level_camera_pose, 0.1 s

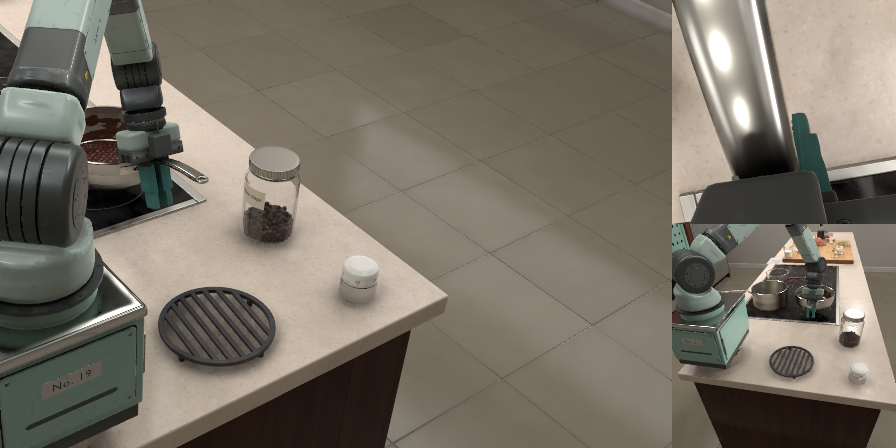R -180 921 1362, 23 92 -32, -77 -2 -64, 14. Camera 1003, 7 56 82, 99 -13 0
R455730590523592468423498436014

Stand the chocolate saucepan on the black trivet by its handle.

R455729590519594473423497436000
